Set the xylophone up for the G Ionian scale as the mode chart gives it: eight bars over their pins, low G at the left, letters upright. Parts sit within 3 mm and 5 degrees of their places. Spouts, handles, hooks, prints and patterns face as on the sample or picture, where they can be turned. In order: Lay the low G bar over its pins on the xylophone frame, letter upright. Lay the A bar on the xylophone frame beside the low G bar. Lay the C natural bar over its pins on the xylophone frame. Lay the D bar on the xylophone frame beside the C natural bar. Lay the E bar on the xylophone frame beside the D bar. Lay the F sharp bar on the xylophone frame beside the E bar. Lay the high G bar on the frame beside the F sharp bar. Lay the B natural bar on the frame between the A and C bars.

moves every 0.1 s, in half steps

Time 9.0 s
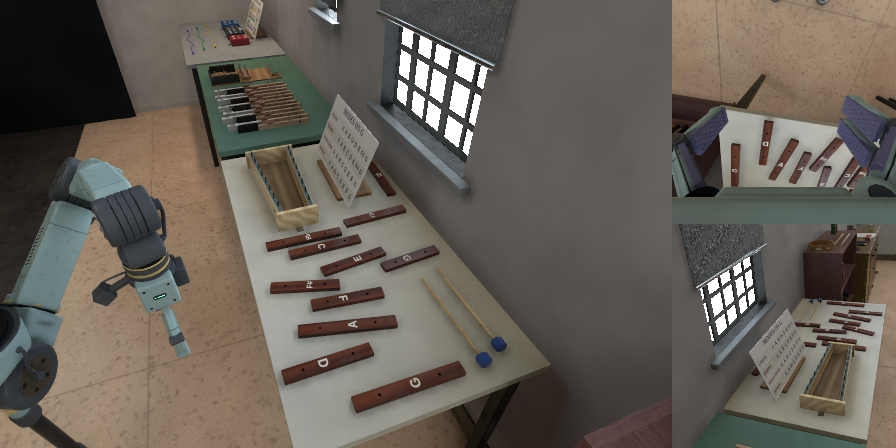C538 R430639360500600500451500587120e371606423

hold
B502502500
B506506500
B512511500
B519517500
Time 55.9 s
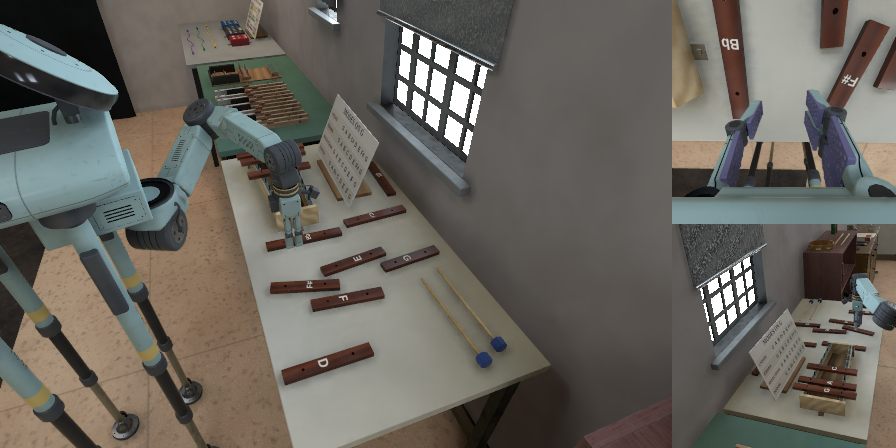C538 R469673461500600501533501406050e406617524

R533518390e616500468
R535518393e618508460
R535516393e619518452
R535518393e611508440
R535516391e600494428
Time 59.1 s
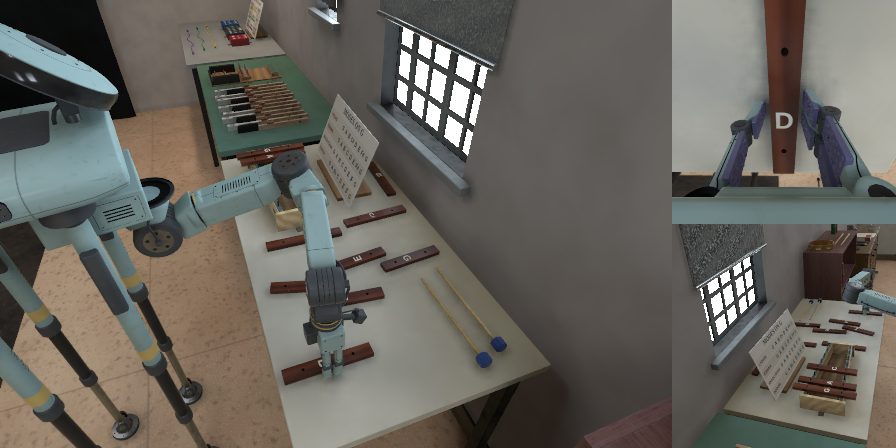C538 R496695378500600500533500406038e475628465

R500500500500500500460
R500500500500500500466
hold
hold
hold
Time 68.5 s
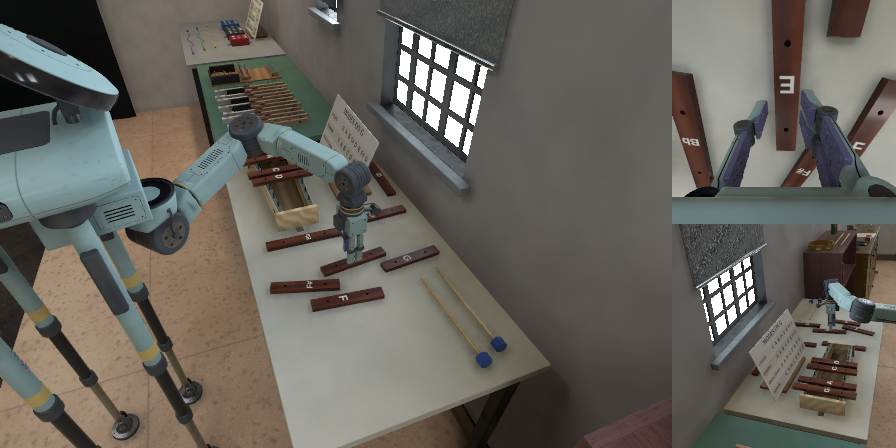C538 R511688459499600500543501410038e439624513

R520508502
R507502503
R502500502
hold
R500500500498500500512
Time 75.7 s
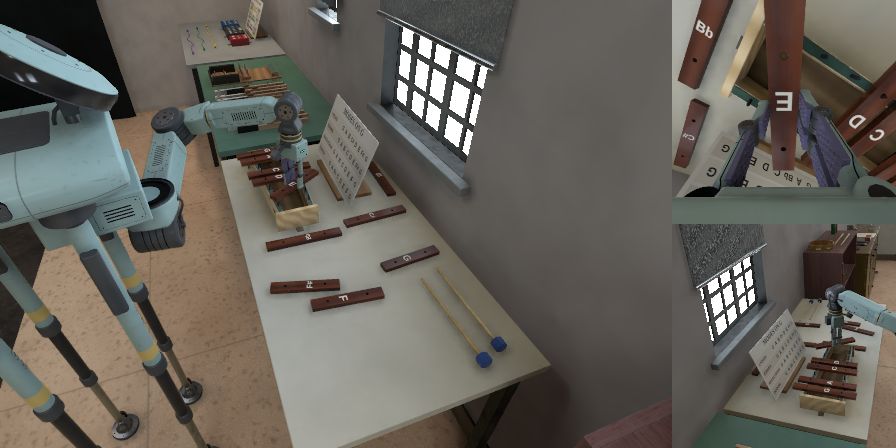C538 R468668521500600500421499561031e380625528

R475500532500540500500e473516501
R475500532500540500500e475492493
R477500532500540500500e473484491
R475498532500540500500
R478500530500538500500
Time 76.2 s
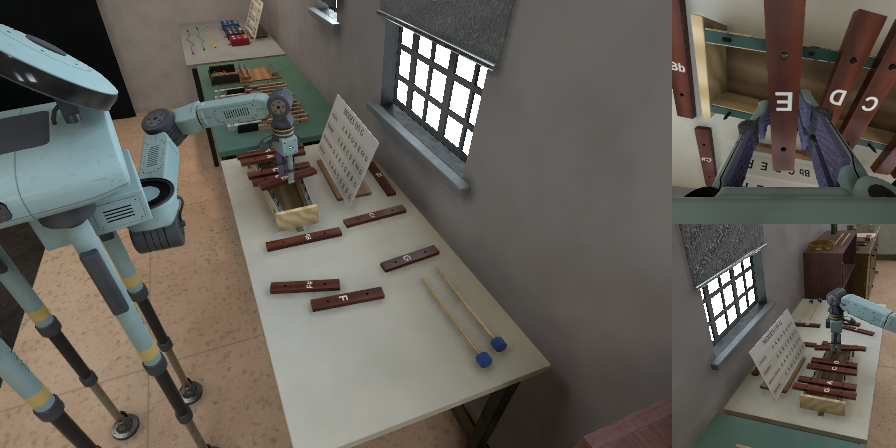C538 R461668531500600500452500587031e373625527

R481506527500532500500
R484510521500526500500
R491510513502516500500
R497508504
R500504500
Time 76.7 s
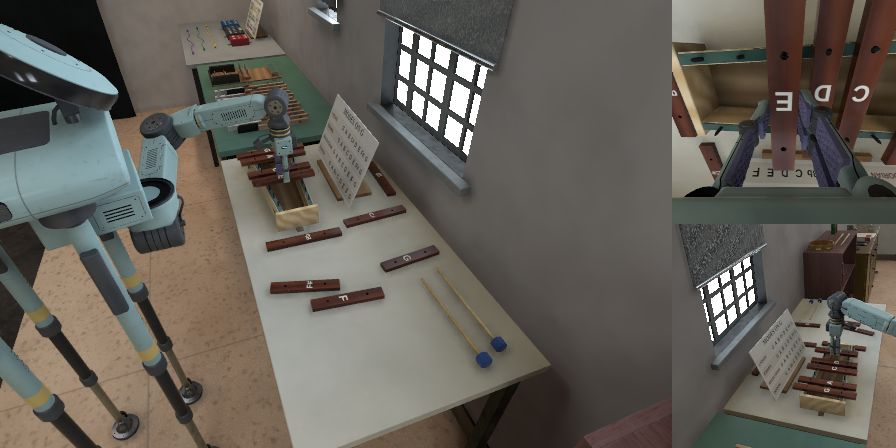C538 R458670534500600500466500594031e370629527

R500502500
hold
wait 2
R500504500
R500508500
R500510500
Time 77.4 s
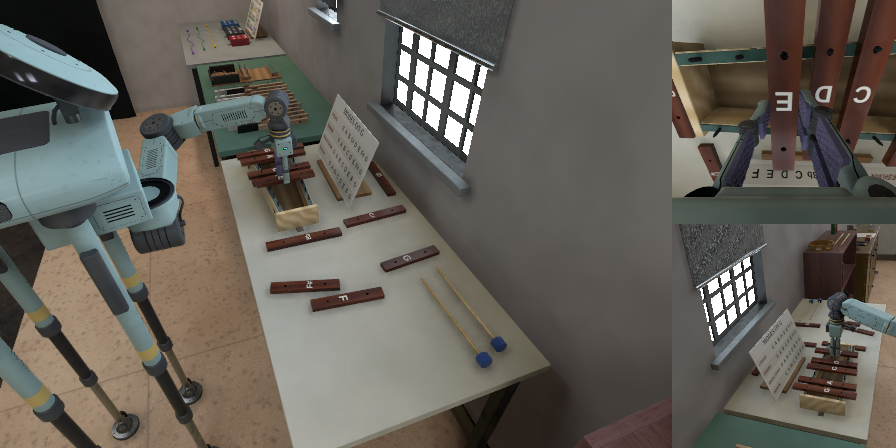C538 R458671535500600500466500594031e370629527

R500510500
R500512498
R500512498
R500510500
R500510500
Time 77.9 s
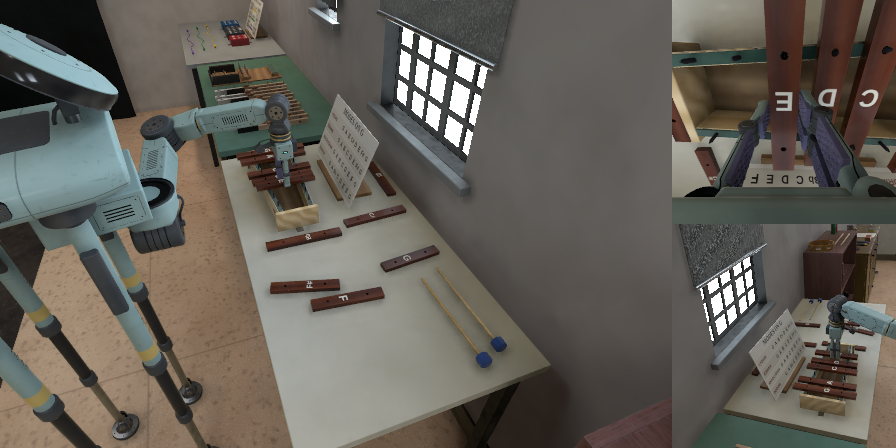C538 R458674534500600500466500594031e370631527

R500512500
R500512500
R500512500
R500510500
hold
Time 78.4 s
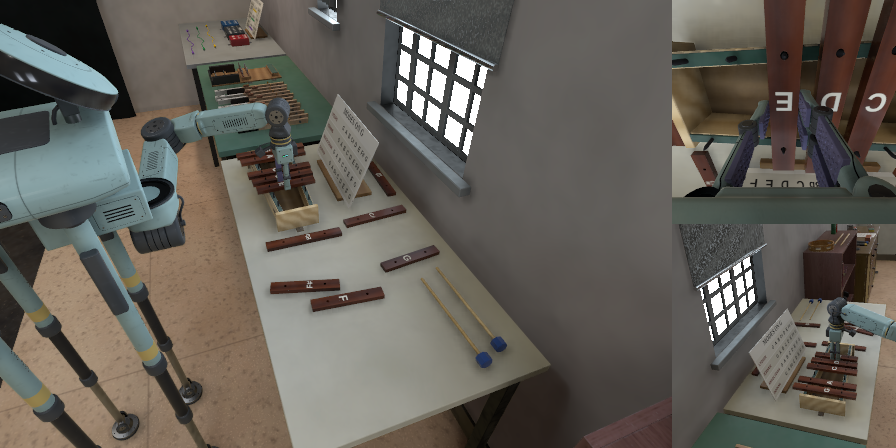C538 R458677534500600500466500594031e369632528

hold
R500502500498502500510
R500502500498502500507
R500502500500500500500
hold
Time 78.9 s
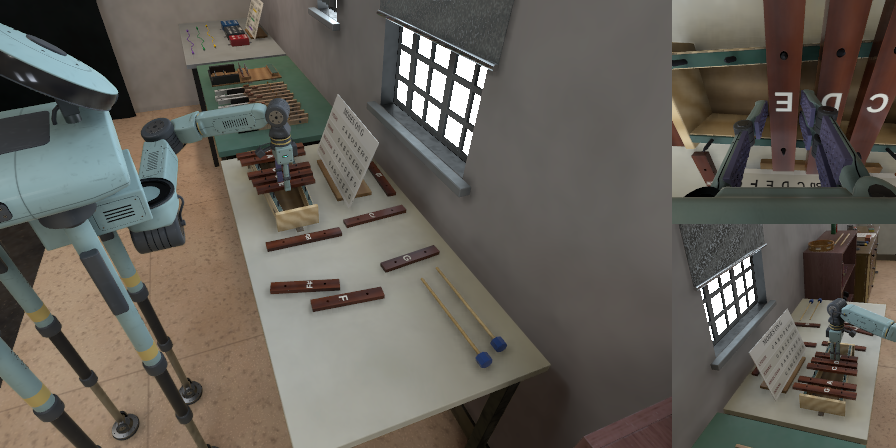C538 R458678534500600500467500594038e369633528

R500498500
R500494500
R500488500
R500478498
R504470491
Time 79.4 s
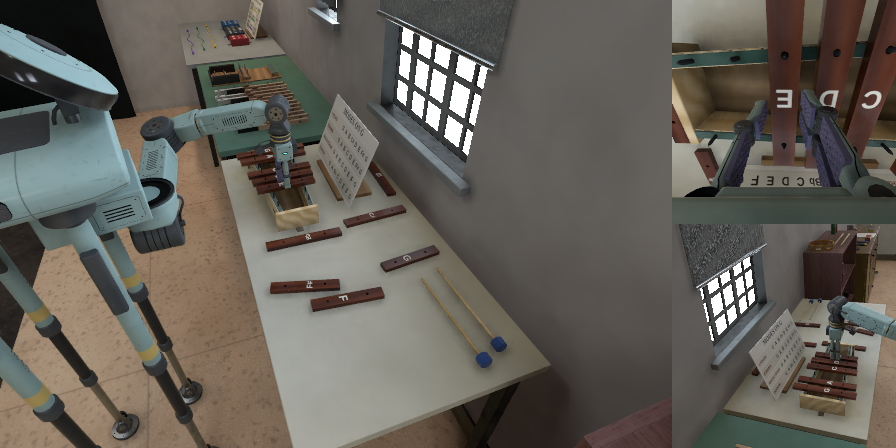C538 R458674534500600500467500594038e369632527

R507466473500502500500
R512470449500504500500
R515480421500506502500
R521490402500508502500
R525498393500510500500e533480500
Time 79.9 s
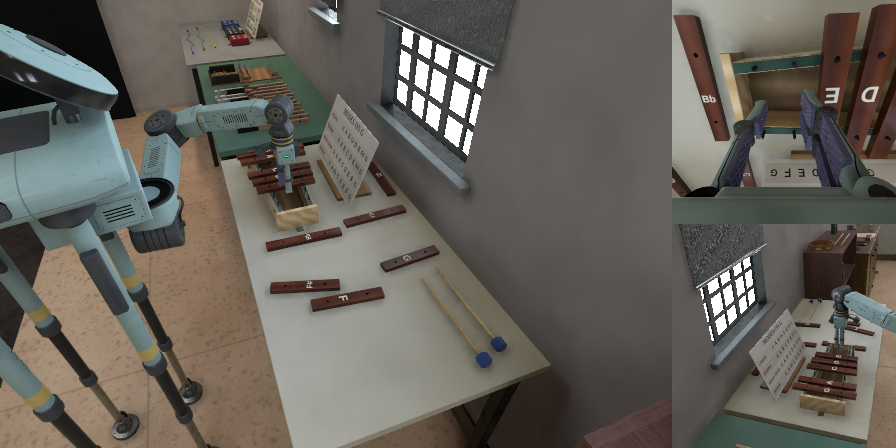C538 R461669518500600500471500596038e374627527

R524500388498510500500e539478499
R524500386498508500500
R526504387498508500500
R526512387498510500500
R524520388498510500500
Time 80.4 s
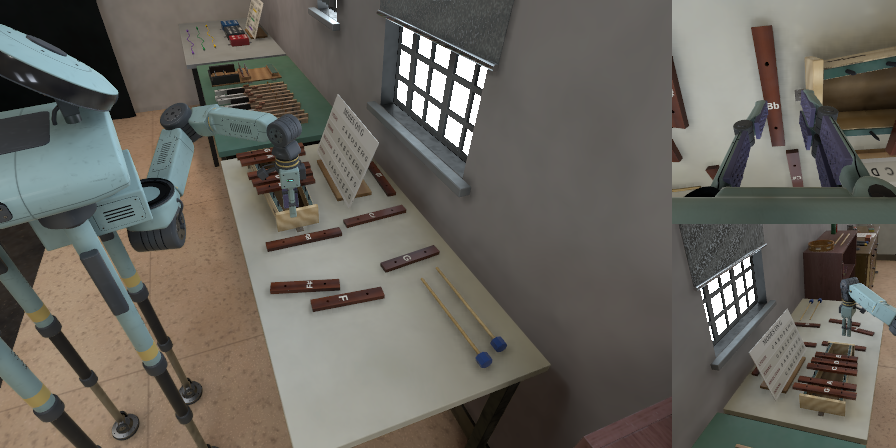C538 R468671486500600500480500598038e387621527

R523528392498508500500
R524534395498508500500e580484489
R525538393498508500500
R523538392500510500500e601504483
R525538393498510500500e611530483
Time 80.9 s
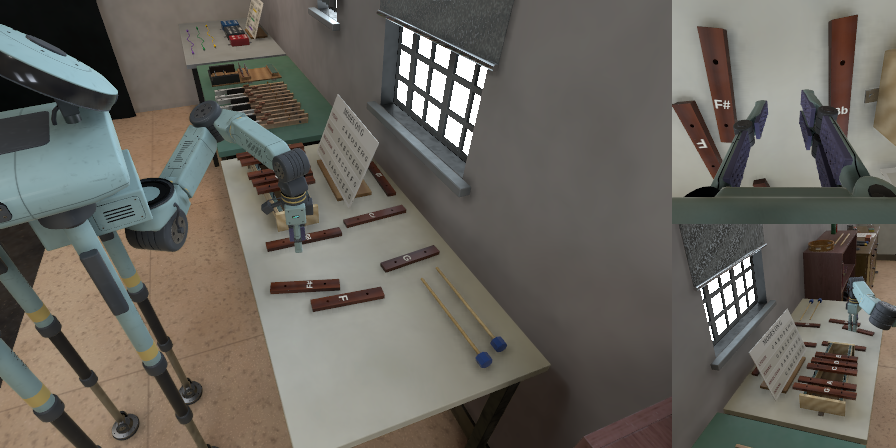C538 R474679460499600501487499599038e410619524

R524540395498508500500e611528475
R520538406498506498500
R518534418498506498500
R513526443498506500500
R508516469
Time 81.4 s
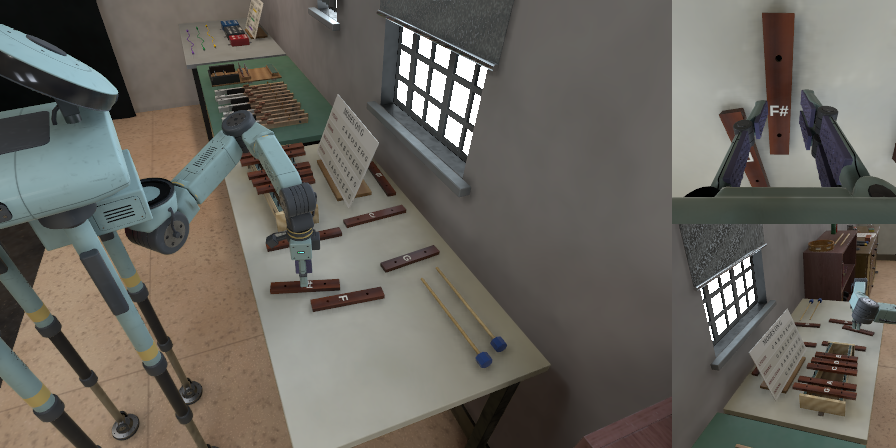C538 R479688437499600500494500600038e434622516

R502506488
hold
hold
hold
hold
R500506500500500500512
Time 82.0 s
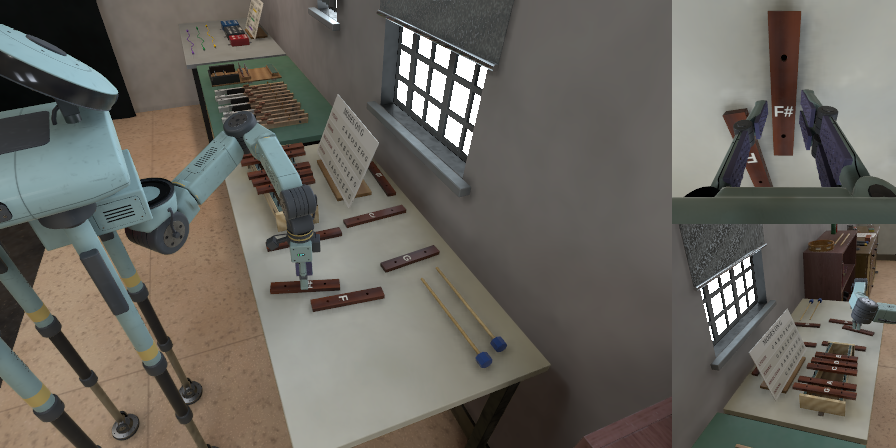C538 R479689436500600500494500600038e435623515

R500512500
R502522500
R502526500
R500524500
R500516500
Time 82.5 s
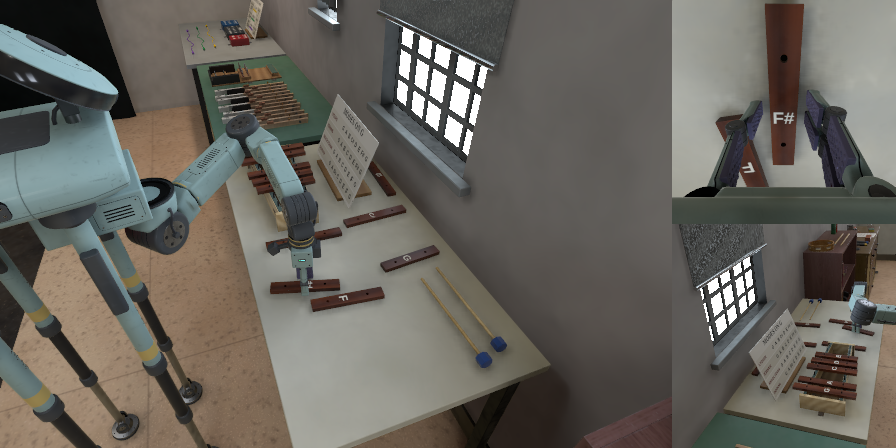C538 R479694436500600500494500600050e437625515

hold
R500502500
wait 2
R500500500500500500460
R500500500500500500460
R500500500500500500460
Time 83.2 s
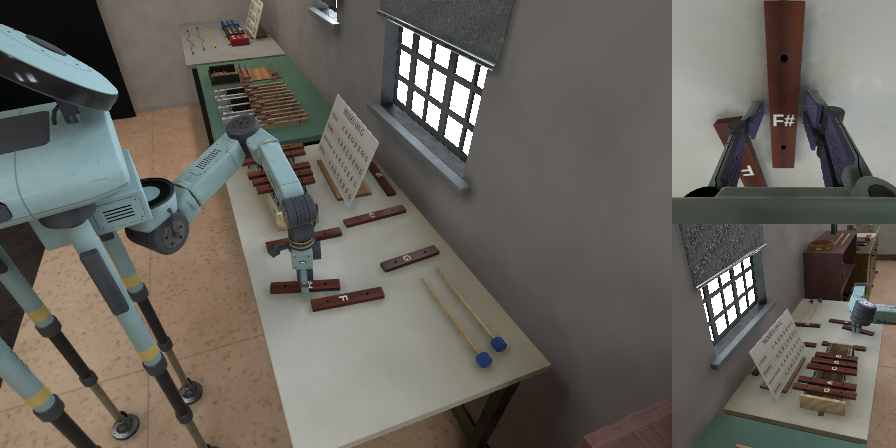C538 R479695436500600500494500600044e437626515

R500500500500500500460
R500500500500500500463
hold
hold
hold
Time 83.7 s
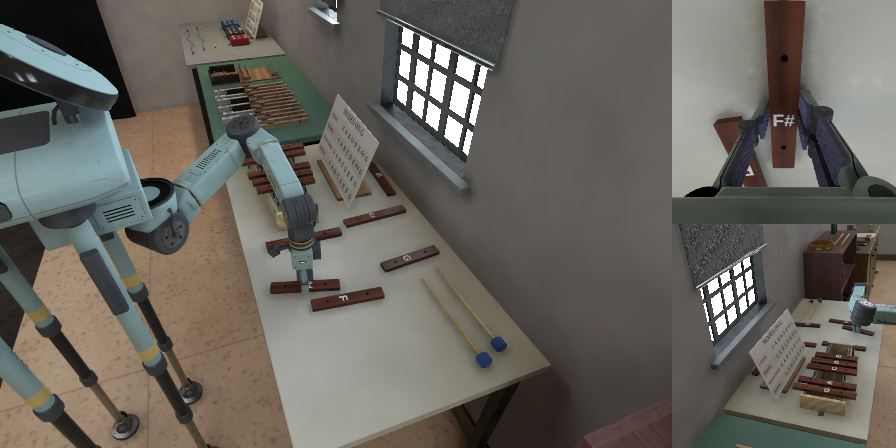C538 R479695436500600500494500600031e437625515

hold
hold
R500498500
R500494500
R499484504500498500500
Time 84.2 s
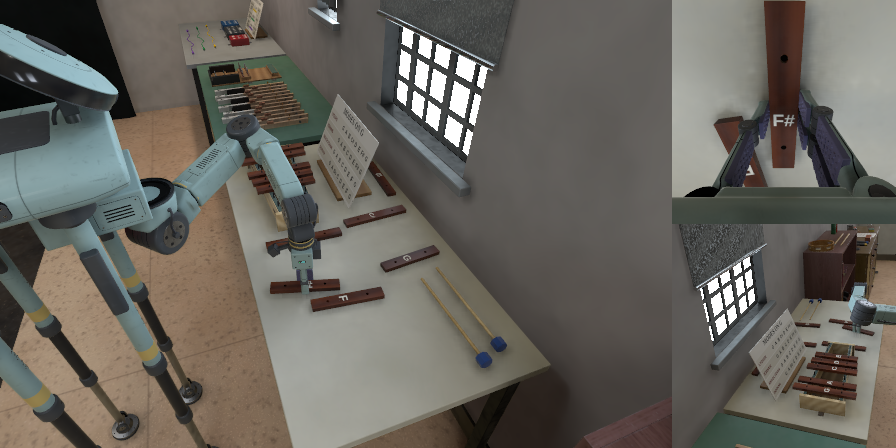C538 R479695436500600500494500600031e437625515

R498474508500492500500
R498466512500486500500
R497462516500480500500
R497464518500480500500
R497476514500486500500
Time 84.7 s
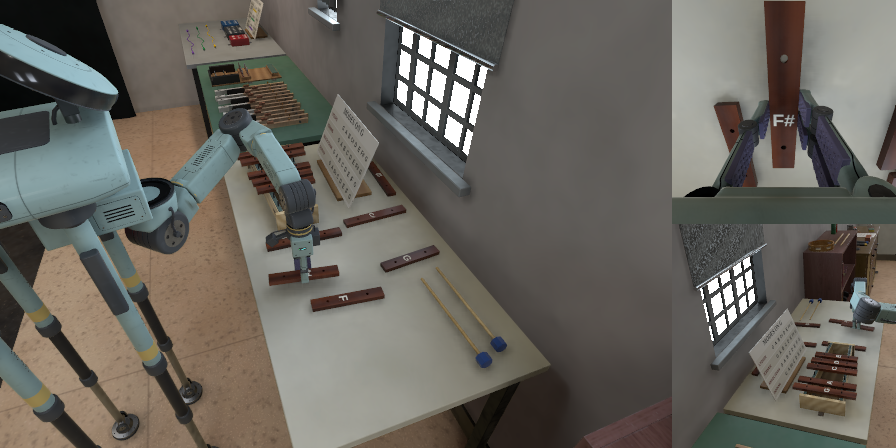C538 R479686439500600500481500598031e432621517

R498486508502492500500
hold
hold
hold
R499498506500494500500
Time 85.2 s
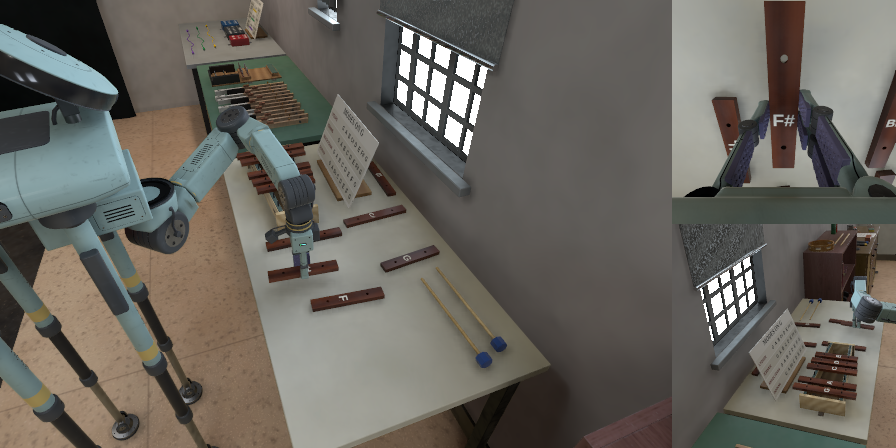C538 R478684440500600500477500597031e431620516

R497494514500486500500
R496488522498476500500e483518515
R494484529500466500500e478524520
R493484535500460500500
R493482535500460500500
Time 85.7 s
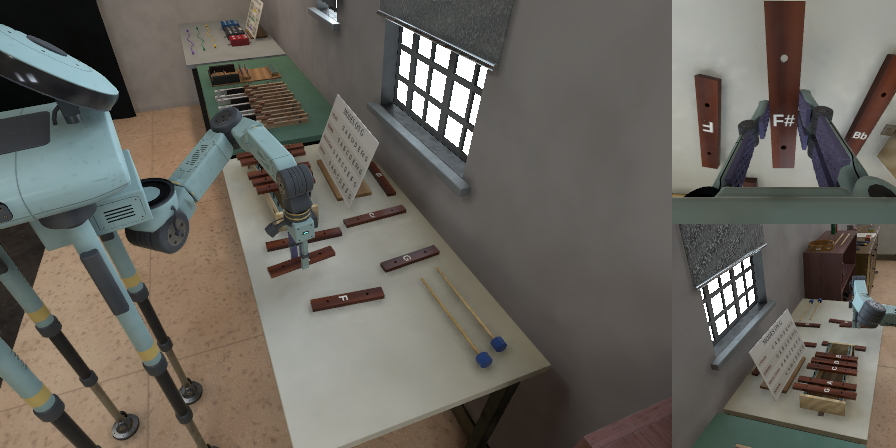C538 R477681446500600500455500589031e425622520

R493482535500460500500
R493484535500460500500
R493482535500460500500
R493482535500460500500
R493482535502460500500e473508511
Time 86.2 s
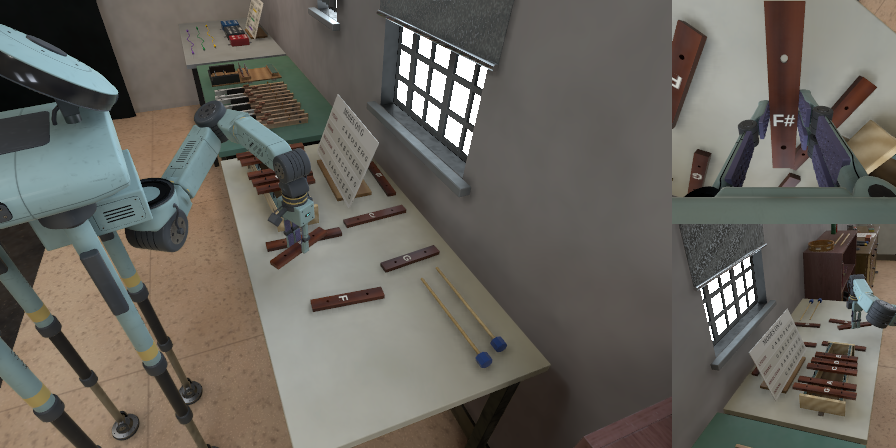C538 R475676457500600500423500564031e414618523

R493482535502460500500e477518514
R493482535500460502500
R493482535500460502500
R493482535500460500500
R493484535500460500500
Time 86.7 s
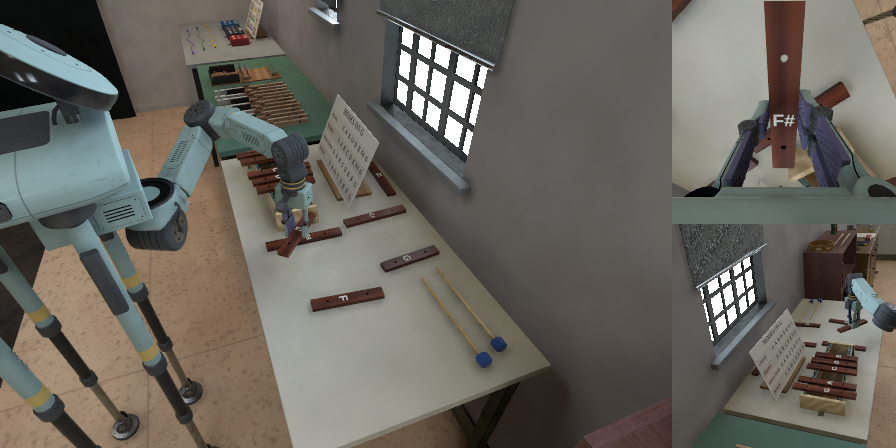C538 R473672466500600500405500532031e406619525

R493484535500462500500
R493484535502462500500
R494486533502462500500e471494501
R493490535500460500500e478516508
R493496535500460500500e478520510
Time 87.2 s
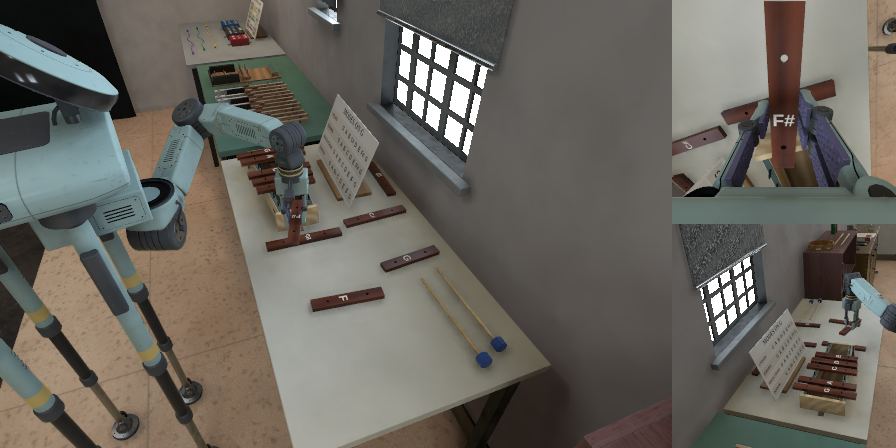C538 R472668474500600500400500500031e398618525

R493500535500460500500
R493500535502460500500
R493498535500460500500
R493500535500460500500
R493500535500460500500
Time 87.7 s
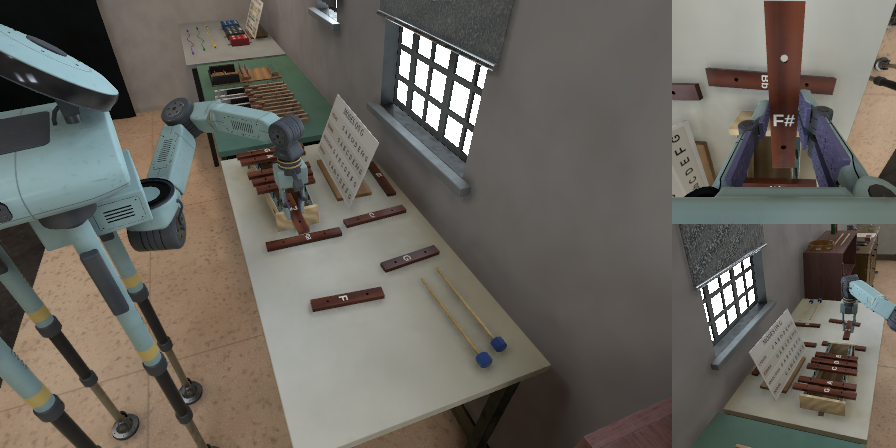C538 R470668485500600500408500460031e390617525

R493500535500460500500
R493500535500460500500
R493500535502460500500e483512505
R494498533502462500500e486524509
R493500535500460500500
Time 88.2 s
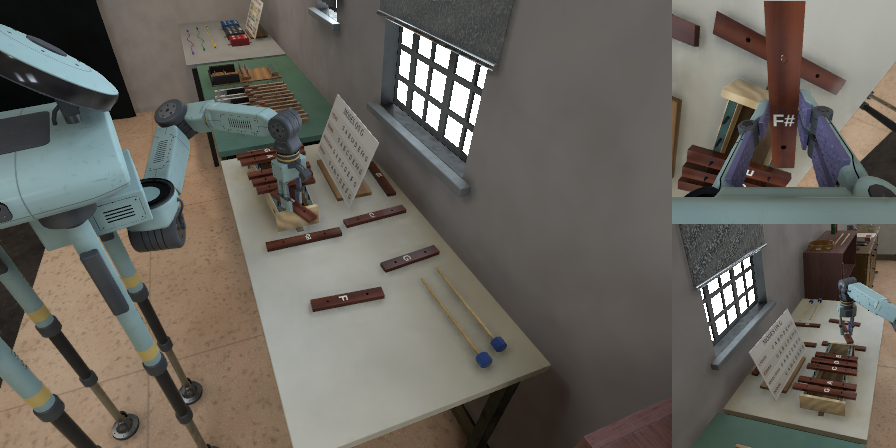C538 R468668493500600500426500432031e385618526

R493500535500460500500
R491500535500460500500
R491500535500462500500
R493500535500460500500
R493498535502460500500
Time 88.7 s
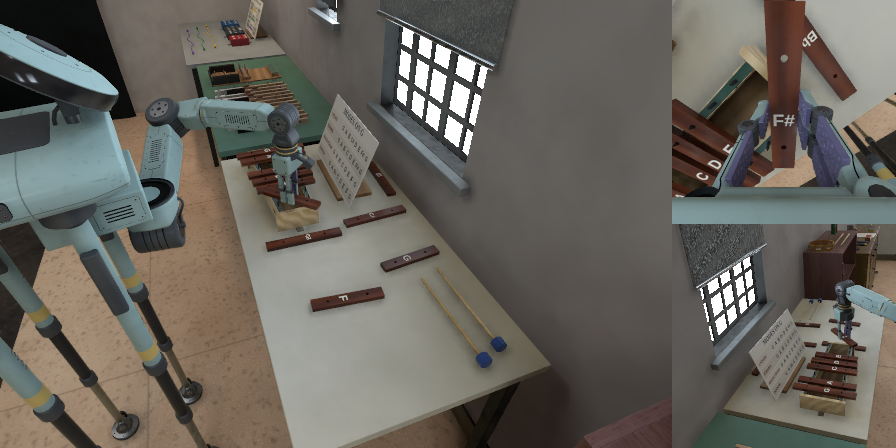C538 R466668503500600500459500409031e379616525

R493498535502460500500e484496497
R493500535500460500500e488520508
R493502535500462500500e490522508
R493500535500462500500
R493498535502460500500
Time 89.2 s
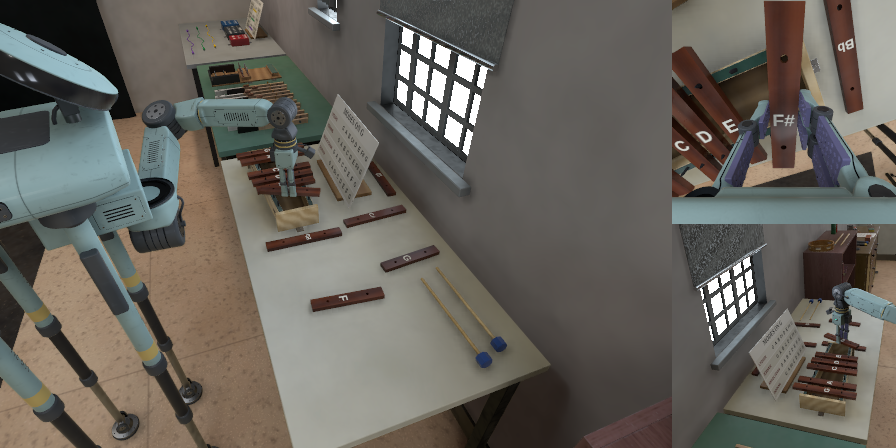C538 R464668513500600500495500400031e376618525

R494498533502460500500
R493500535500460500500
R494500533500462500500
R494504531500466500500
R495508524500472498500
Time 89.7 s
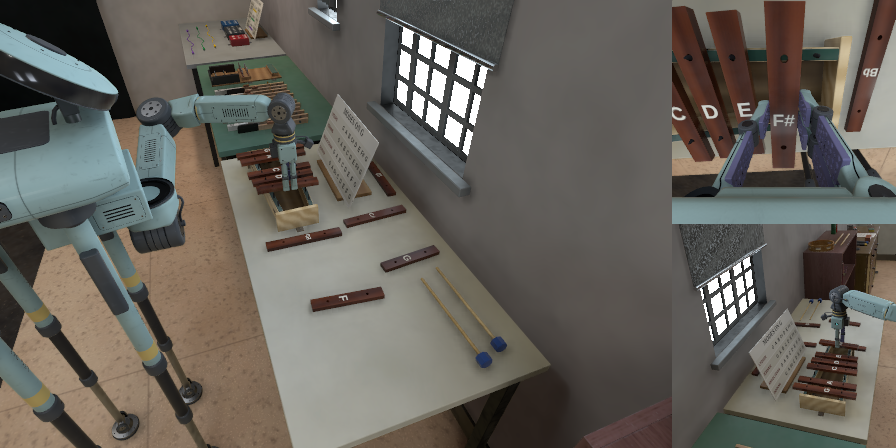C538 R463669522500600500528500404031e373616523

R495510513500484498500
R497508506
R500506502500498500500
hold
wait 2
R500500498
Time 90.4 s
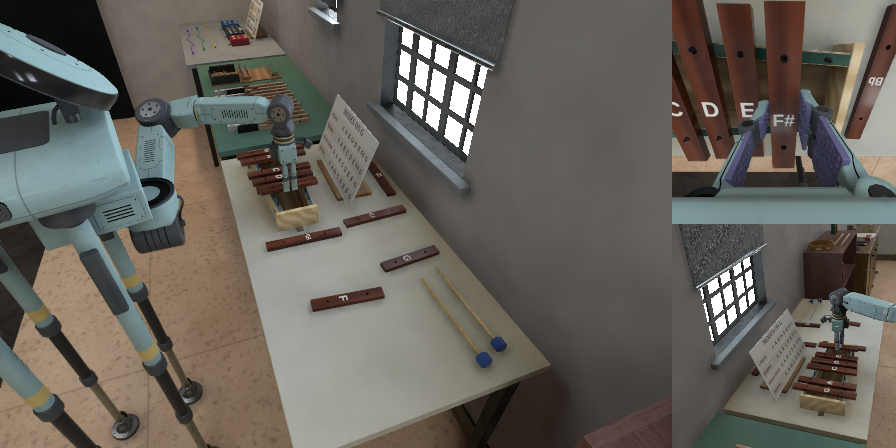C538 R462671523500600500534500406031e372616523

R500504498
R500508498
R500510498
R500510500
R500510500
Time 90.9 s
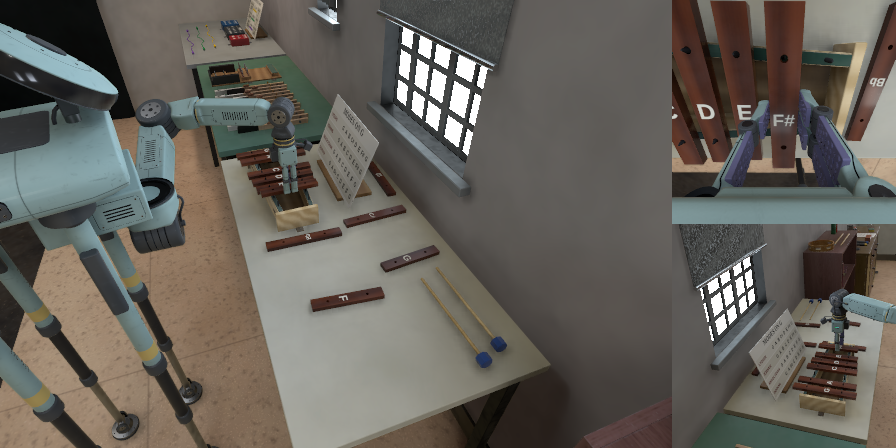C538 R462673523500600500534500406031e372617524

R500512500
R500512500
R500512500
R500512500
R500512500
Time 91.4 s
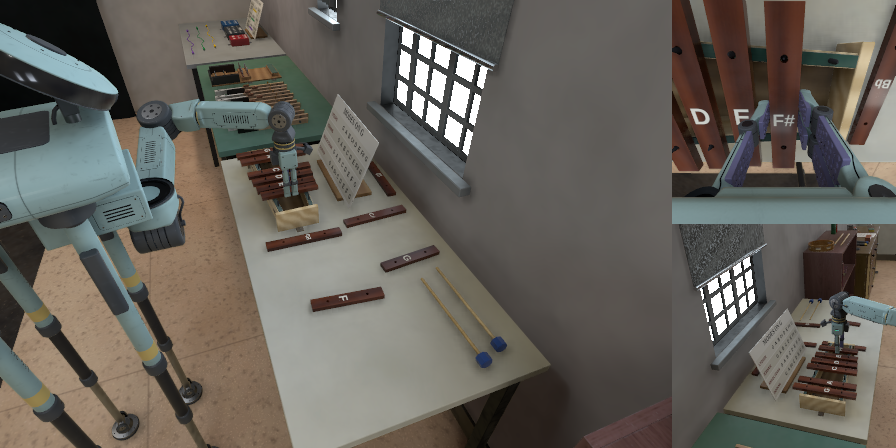C538 R462676523500600500534500406031e372618524

R500510500
R500506500
hold
hold
R500500500500500500510
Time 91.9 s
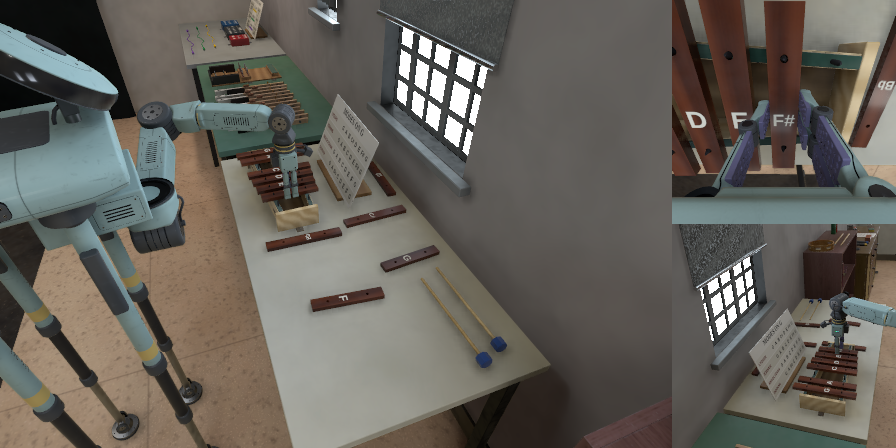C538 R462677523500600500534500406031e372619524

R500500500500500500507
hold
hold
hold
R500498500
R500494500
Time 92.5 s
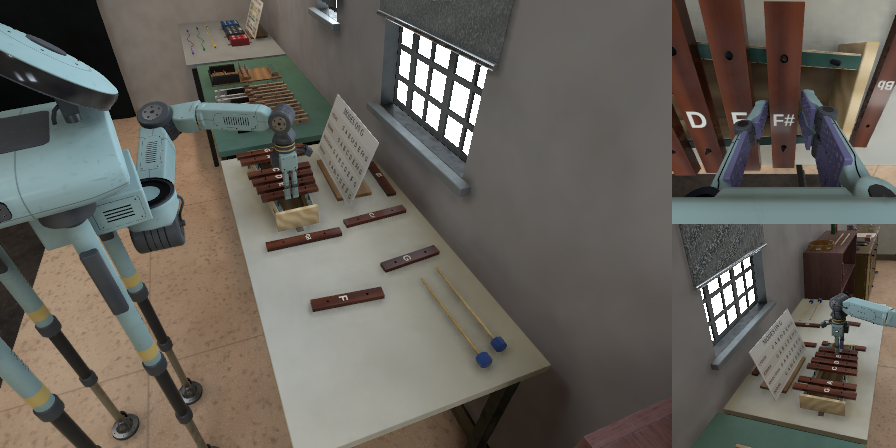C538 R462677523500600500534500406038e372619524

R500484500
R502476498
R512470488
R525470474e532498504
R545474456e552514514
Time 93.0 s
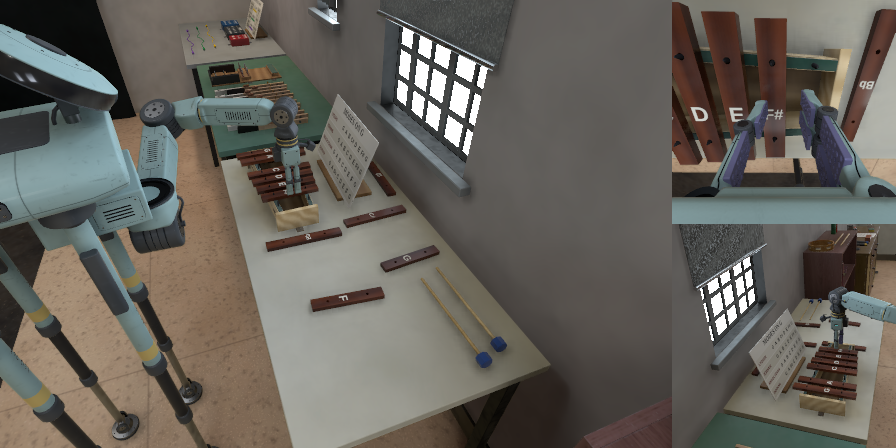C538 R466670519500600500534500406038e375617524

R562484443e573506512
R577492429500498502500e589490505
R586498425
R590502426500498500500
R589506428500496498500e604504492
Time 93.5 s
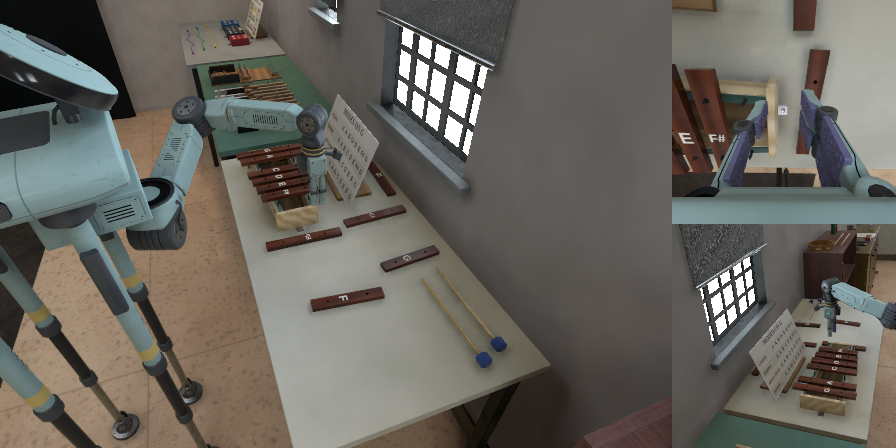C538 R485669502499600500535500406038e398616525

R591512430e607528492
R592520434e609530484
R594526437500498500500
R596526437
R597526441500498498500
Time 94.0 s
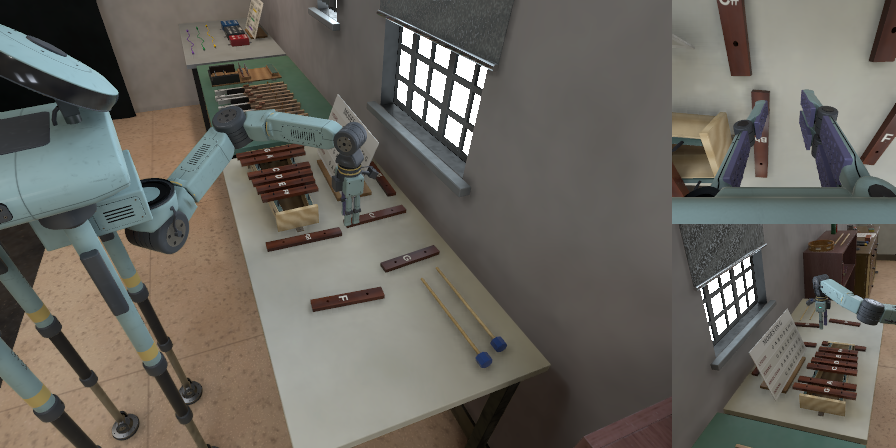C538 R510674484499600500537500407038e427621519

R596528445
R598528448500498498500
R599528450500496498500
R601530454
R602532455
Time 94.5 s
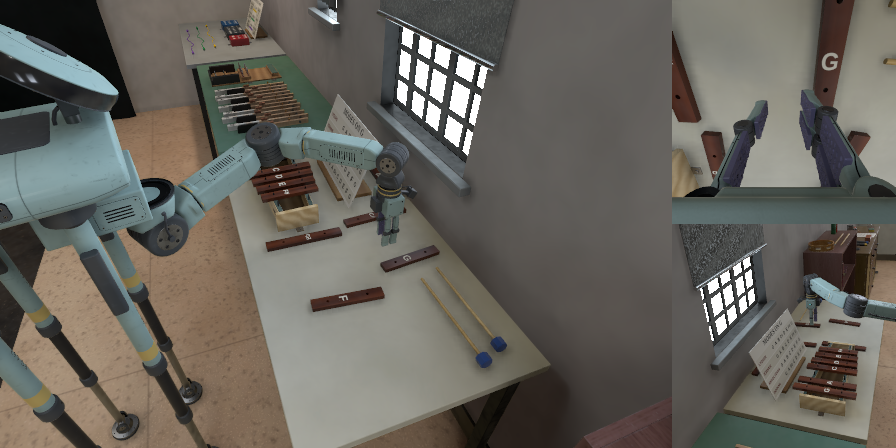C538 R538682469499600500539500408038e452626503

R593532461
R579530469501498496500
R561524477
R539516489
R519508496
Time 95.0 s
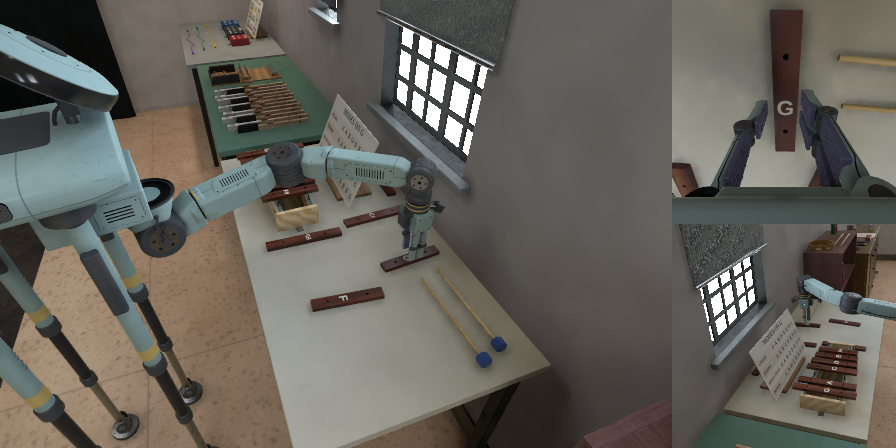C538 R555689462499600500540500408038e467632486

hold
R502500502
hold
R500500502500500500512
R500504502
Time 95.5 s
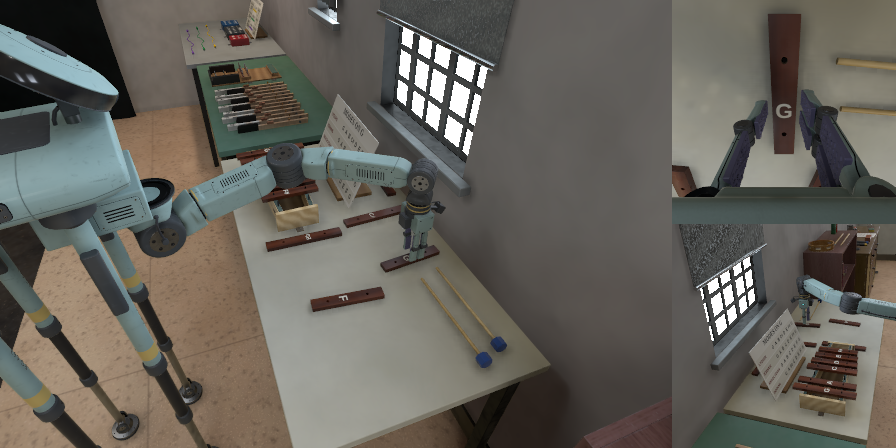C538 R555689462500600500540500408039e468633485

R500510502
R502520500
R500526500
R500524500
R500518500
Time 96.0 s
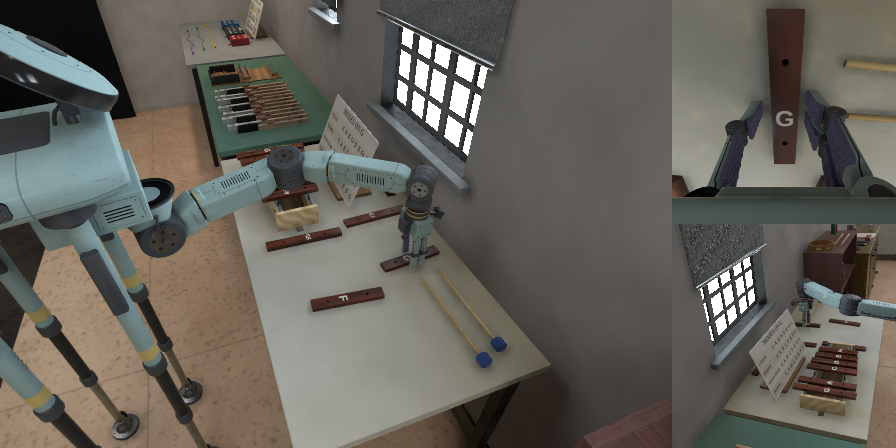C538 R555694462500600500540500408050e468635486

hold
hold
R500500500
hold
R500500500500500500460
R500500500500500500460
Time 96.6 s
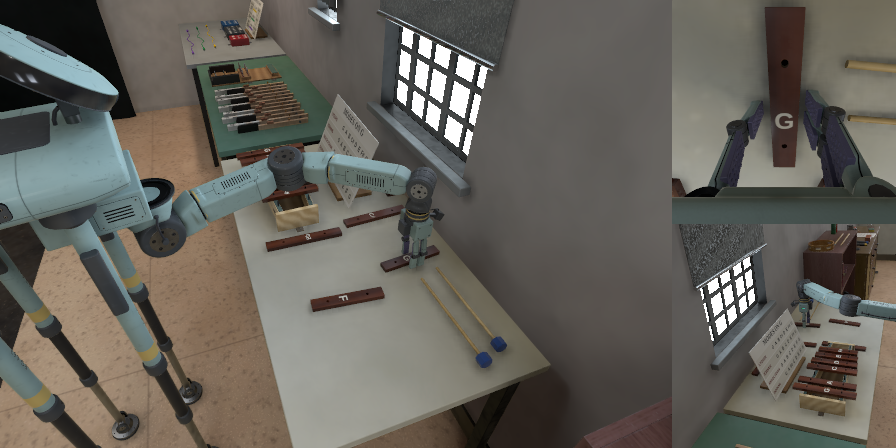C538 R555695462500600500540500408046e468636486

R500500500500500500460
R500500500500500500460
R500500500500500500466
hold
hold
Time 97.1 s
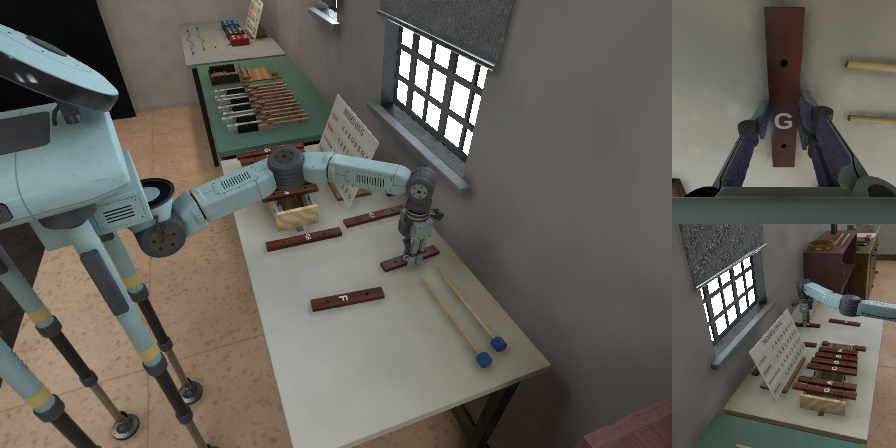C538 R555695462500600500540500408031e468636486

hold
hold
R500496500
R500492502
R491480506e492482509
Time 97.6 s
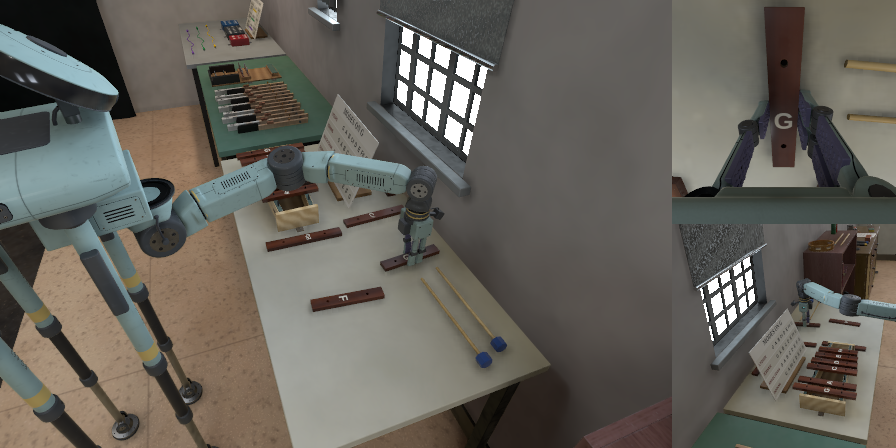C538 R555694462500600500540500408031e468635486

R477466512e484474521
R459454523e465468542
R441448533e448462557
R422452544500502502500
R411458548
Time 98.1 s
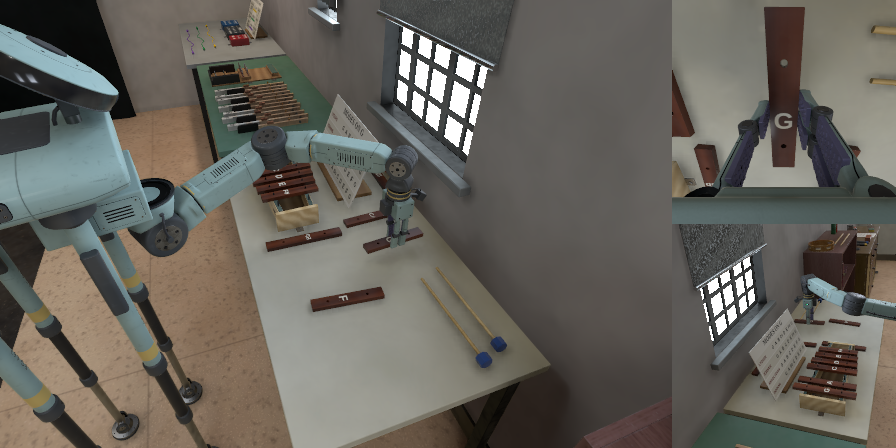C538 R540682470501600501539500408031e457626498

R404464553498502502500
R398468556498502502500
R397472557500504502500
R400472556
R400472556500502502500
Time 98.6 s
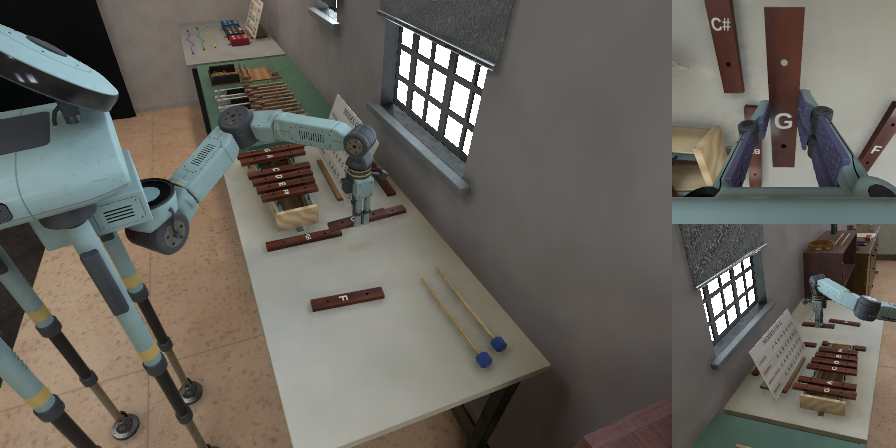C538 R514674485501600500537500407031e432619515

R398472556500502502500
R400474554
R400478556500502502500
R397484557500504502500
R397490557
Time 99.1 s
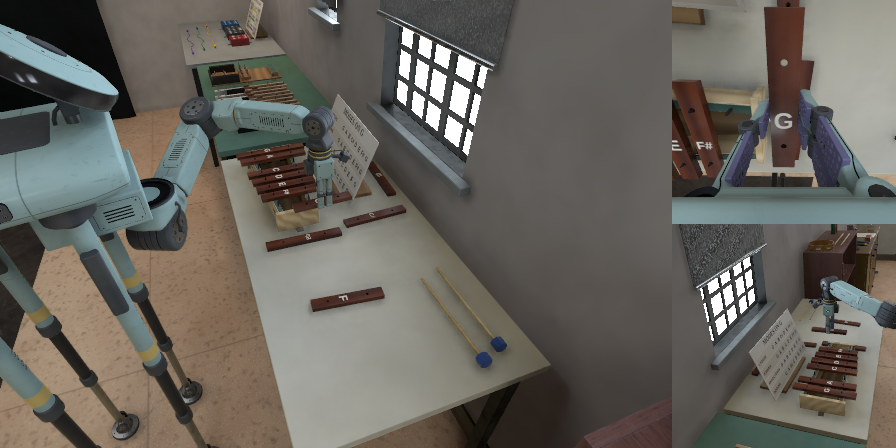C538 R488669499501600501535500406031e404616524

R401496556500502502500
R409500552
R425504542500502502500
R441508531
R466510518
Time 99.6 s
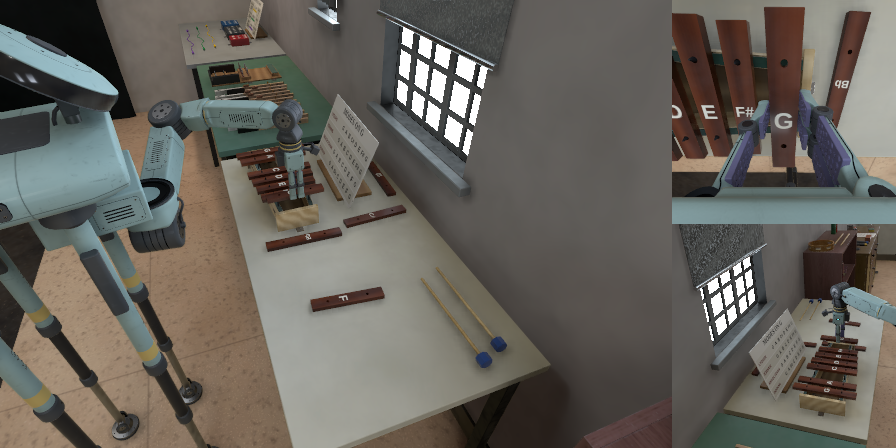C538 R468669510500600500534500406031e380619525

R486508508
R497504504
hold
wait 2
R498502500
R498508498500502500500
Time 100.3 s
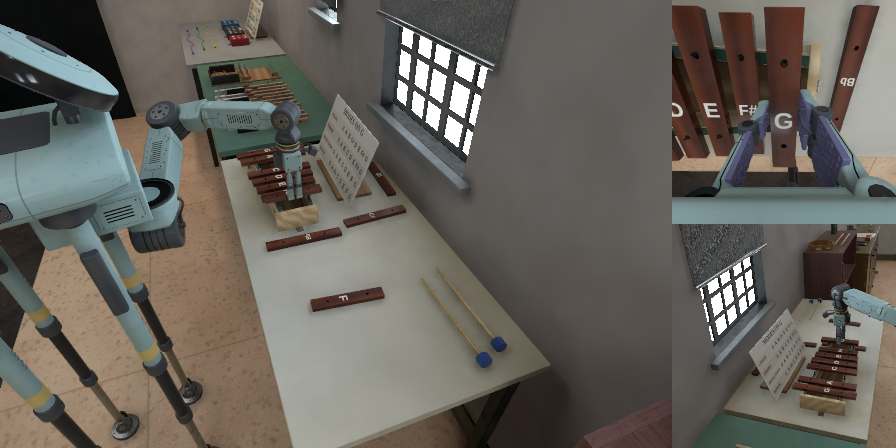C538 R467670511500600500534500406031e378619525

R498510498
R500512498
R500512500
R500512500
R500510500
